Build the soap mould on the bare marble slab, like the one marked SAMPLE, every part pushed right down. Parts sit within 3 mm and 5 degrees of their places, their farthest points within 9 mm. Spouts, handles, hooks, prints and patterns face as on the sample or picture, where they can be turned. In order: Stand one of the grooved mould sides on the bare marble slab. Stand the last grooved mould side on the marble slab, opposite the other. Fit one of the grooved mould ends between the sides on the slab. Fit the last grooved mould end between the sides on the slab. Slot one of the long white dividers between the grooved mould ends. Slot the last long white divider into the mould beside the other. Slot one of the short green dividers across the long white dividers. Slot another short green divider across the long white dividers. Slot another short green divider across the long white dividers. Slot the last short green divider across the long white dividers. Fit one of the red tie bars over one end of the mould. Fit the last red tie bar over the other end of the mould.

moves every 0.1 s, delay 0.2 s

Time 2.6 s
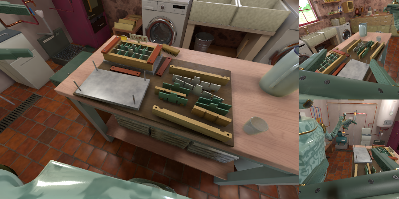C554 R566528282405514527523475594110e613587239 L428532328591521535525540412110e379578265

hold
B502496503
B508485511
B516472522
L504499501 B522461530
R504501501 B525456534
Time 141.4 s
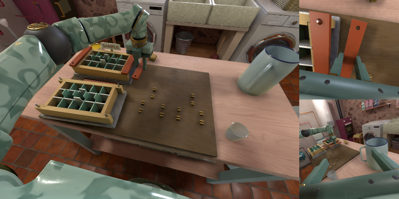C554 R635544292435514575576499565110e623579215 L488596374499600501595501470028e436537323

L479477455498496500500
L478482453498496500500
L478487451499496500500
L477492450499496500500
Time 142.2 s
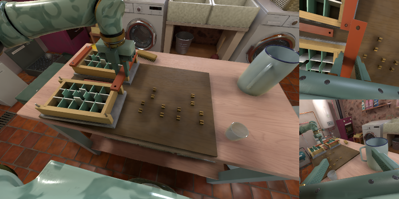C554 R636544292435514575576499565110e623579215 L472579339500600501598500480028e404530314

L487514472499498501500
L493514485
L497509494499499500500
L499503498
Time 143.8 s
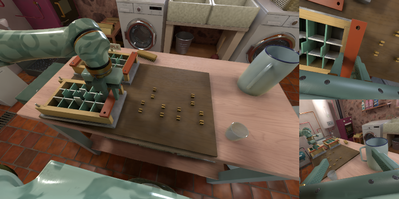C554 R636544292435514575576499565110e623579215 L464590322499600500599501485028e393536308

hold
hold
L500506499499500501500
L500509499
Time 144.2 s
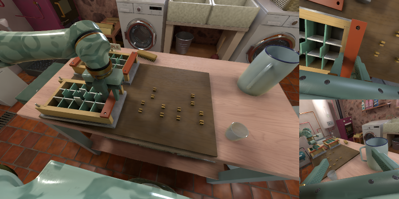C554 R636544292435514575576499565110e623579215 L464591322499600500599501485028e393537308

L500512499
L500514499
L500514499
L500516499
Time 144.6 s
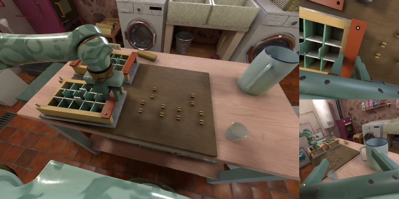C554 R636544292435514575576499565110e623579215 L464593322499600502599502486028e394538308

hold
hold
L500509499
L500504499499501501510
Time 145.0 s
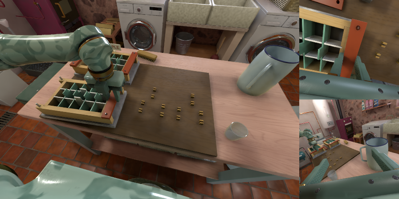C554 R636544292435514575576499565110e623579216 L464594322499600500599501486028e394538309

L500502499
hold
hold
L500499499
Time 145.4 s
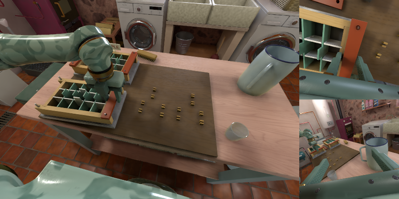C554 R635544292435514575576499565110e623579215 L464594321498600500599502486039e394538308

L500492499
L500483501500501500500
L499475505501507500500
L499473508502513499500
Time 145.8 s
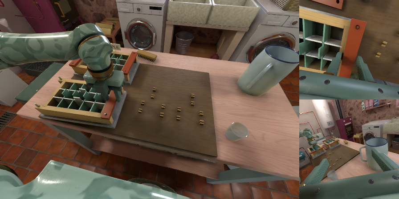C554 R635544292435514575576499565110e623579215 L464592321498600499599502485038e394538308

L499477511502516499500
L499484512502518499462
L499489513502519499500
L499492513503519499500
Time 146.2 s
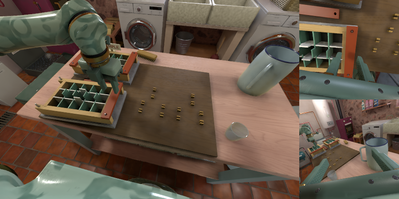C554 R636544292435514575576499565110e623579215 L464582325499600502594502467033e394532308

L499494513503519499500
L499495513502519498500
L499497513502519498500
L499498513502519498500
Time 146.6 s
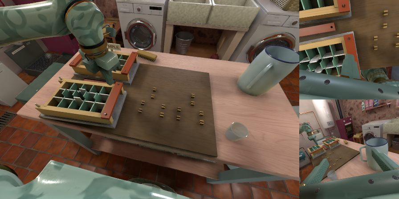C554 R636544292435514575576499565110e623579215 L463579331502600505582502442000e393529307

L499499512502519498500
L499500512502519498500
L499501513502519498500
L499502513501519498500
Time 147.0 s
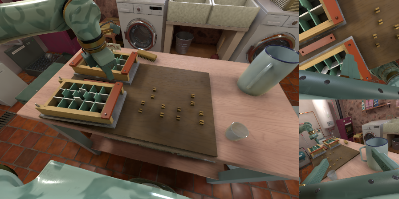C554 R636544292435514575576499565110e623579215 L463578336506600506563501422000e392529307

L499504512501518497500
L499505512501519497500
L499507511501519497500
L500508512501519498500
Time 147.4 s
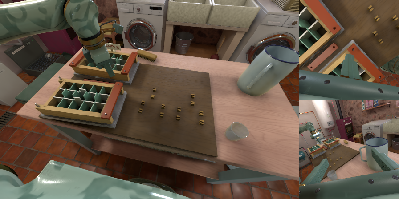C554 R636544292435514575576499565110e623579215 L463580341512599505540500408000e391529306

L500510512501518498500
L499512512500519497500
L499516511500519497500
L499521511500519497500
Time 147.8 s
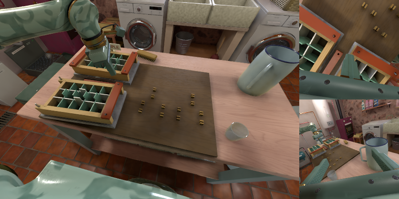C554 R636544292435514575576499565110e623579215 L462583347516599502513500401000e392531307

L499528510500517498500
L499533508500514498500
L499530505501509499500
L500522502501504499500
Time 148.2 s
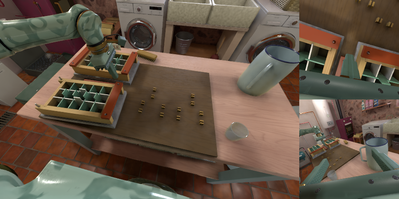C554 R636544292435514575576499565110e623579215 L462594351520598497487499401000e394534308

L500511500
L500503499500500500500
L500499500
hold
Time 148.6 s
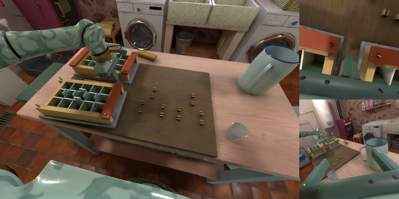C554 R636544292435514575576499565110e623579215 L462602352521598496481500402000e395539309

L500501500
L499507500
L499514499
L499517499
L498516500
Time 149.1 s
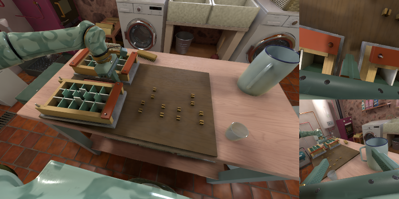C554 R636544292435514575576499565110e623579215 L462603352520598496481500402000e395539309

L492511501
L485505502
L481501503500500500500
L480500504
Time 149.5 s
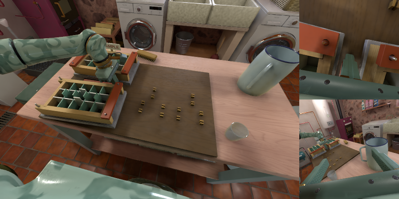C554 R635544292435514575576499565110e623579215 L460609352520598496481500402000e395542308

L479500504
L479500504
L479499504
L480499503
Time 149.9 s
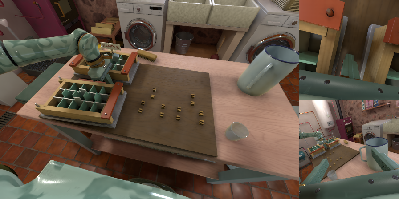C554 R636544292435514575576499565110e623579215 L451609354520598496481500402000e391542306

L480499503
L480500504
L480500504
L480500504
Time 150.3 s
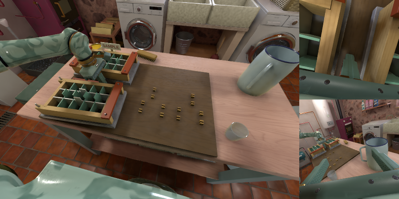C554 R636544292435514575576499565110e623579215 L443609355520598496481500402000e387541303

L480500504
L480500503
L480499503
L480500504
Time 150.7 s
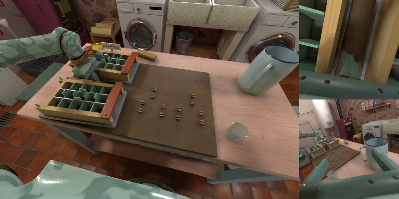C554 R636544292435514575576499565110e623579215 L435609357520598496481499402000e385541300

L481500504
L485499503
L493497501
L501493499
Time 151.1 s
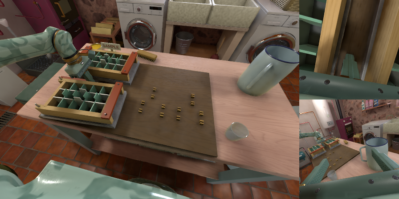C554 R636544292435514575576499565110e623579215 L427609359520598496481499402000e383540298

L502486499
L496479501500500499500
L484477503499500496500
L473478505499500493536
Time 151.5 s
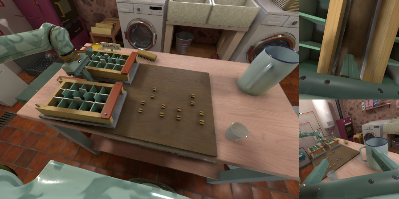C554 R635544292435514575576499565110e623579215 L426605359520598496481499402000e382539298

L465479506498500491500
L462478507498500490500
L465479507498500491500
L469481506499500492500
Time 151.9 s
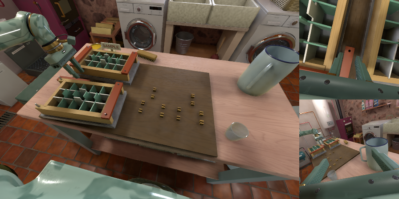C554 R636544292435514575576499565110e623579215 L415596361531595494481499402036e380537295

L477486505499500495500
L484491503499500497500
L493495501
L498498500
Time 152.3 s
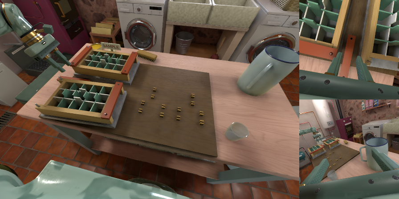C554 R636544292435514575576499565110e623579215 L403589363540591492481500402036e380535295

L500500499500500500500
hold
L500501500
L500507499
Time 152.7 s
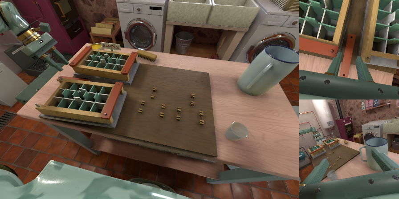C554 R636544292435514575576499565110e623579215 L402589363541591492481499402036e380535296

L501516498
L500526498
L500531498499499499500
L500532499
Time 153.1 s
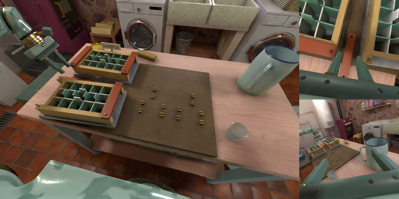C554 R636544292435514575576499565110e623579215 L402593363541591492481499402036e380536295

L500530499500500500500
L500523499
L500516499
hold
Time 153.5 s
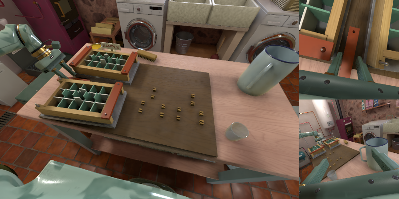C554 R636544292435514575576499565110e623579215 L402606363542590491482499402036e382541296

L500502500
hold
L500500500500500500464
hold
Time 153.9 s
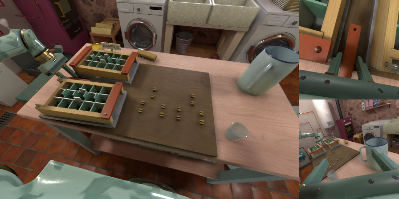C554 R636544292435514575576499565110e623579215 L402609363541591491482499402036e382543297

hold
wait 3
L500492499
L500484499500499500500
L500472498500497500500
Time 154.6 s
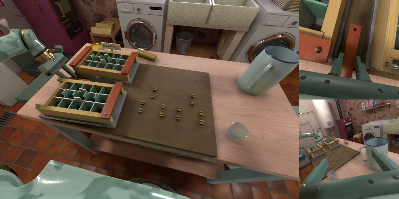C554 R636544292435514575576499565110e623579215 L402609363542591491482499402028e382543297

L500463496500495500500
L499457493500489500500
L500457489500484500500
L499463487500481500500
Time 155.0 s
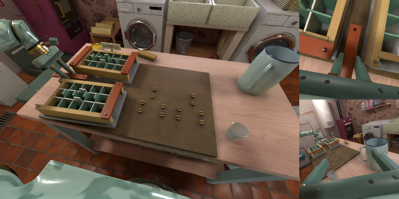C554 R636544292435514575576499565110e623579215 L402599362542591493486499401028e379539294

L499470487500481499500
L499476487500481499500
L499479487500480500500
L499482486500480500500
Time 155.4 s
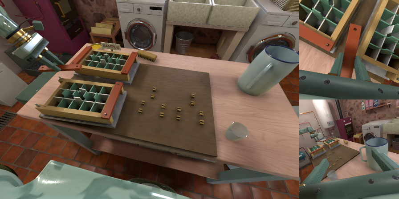C554 R636544292435514575576499565110e623579215 L402584358542591504511499401028e372535283

L499484486500481499500
L499486487500481499500
L498488487499480500500
L498490486499480500500
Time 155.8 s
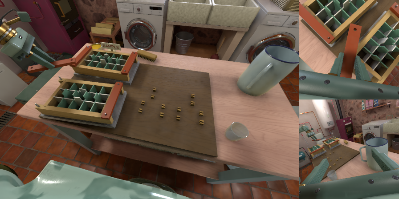C554 R636544292435514575576499565110e623579215 L401576352539591516539500408028e367534272

L498491486500480500500
L498492486500480500500e495503480
L498494486500481500500e496504482
L498496486500481499500e496504482
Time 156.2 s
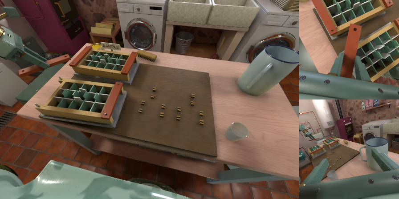C554 R636544292435514575576499565110e623579215 L401572347532591526563500423028e364533263

L498498486500480499500e497503482
L497500486500480500500
L497503486500481500500
L498507486500481500500
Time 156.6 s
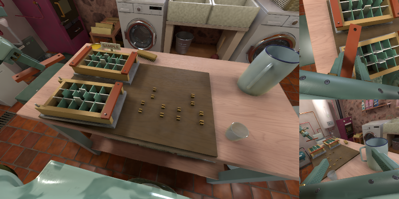C554 R635544292435514575576499565110e623579215 L400570341524591535583500444028e363535255

L498512485499481500500
L498520486499482500500
L498527488500484500500
L498527492500489500500
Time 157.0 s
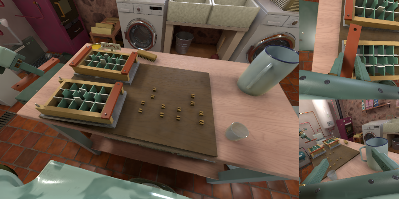C554 R636544292435514575576499565110e623579215 L399573335513591540595500469028e362536248

L499521496e500505496
L500511498
hold
L500500500
